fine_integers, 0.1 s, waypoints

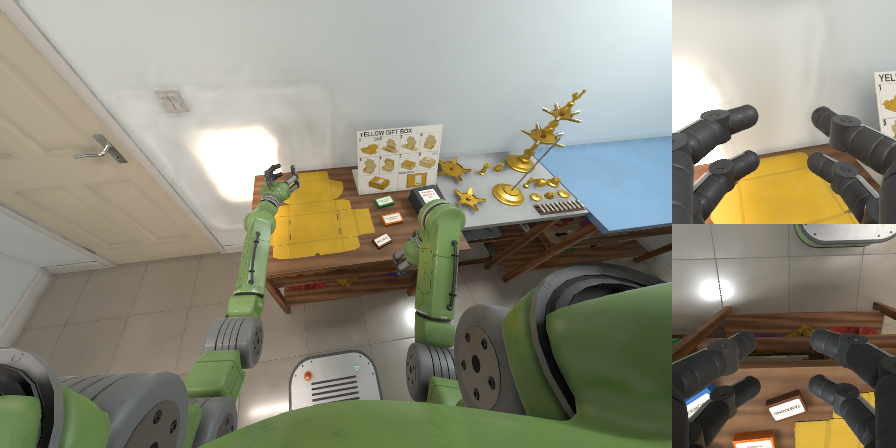R 361 -283 983, 0 0 -100, 0 100 0, 36, tips 18 -26 147, 18 26 146, -18 26 146, -18 -26 146. L 742 82 1081, 95 -30 -10, -30 -95 1, 36, tips 18 26 147, 18 -26 147, -18 -26 147, -18 26 147. Base. Head -8 55. Camera 104 -11 1637, 57 -8 -82, -14 -99 0
36129,-28257,98329,-3,-31401,-13,3554,1842,-2574,14653,1842,2580,14644,-1842,2580,14644,-1842,-2581,14643,74222,8168,108142,21621,-3129,19513,3569,1842,2602,14676,1842,-2568,14660,-1842,-2568,14660,-1842,2572,14660,0,0,0,-1408,9587

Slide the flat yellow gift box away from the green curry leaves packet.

36197,-28250,98250,-6,-31408,-12,3521,1842,-2558,14717,1842,2559,14707,-1842,2559,14707,-1842,-2559,14707,74723,10195,102858,24255,-3523,15736,3619,1842,2599,14679,1842,-2632,14697,-1842,-2632,14697,-1842,2632,14697,3,-9,-2,-1445,9601
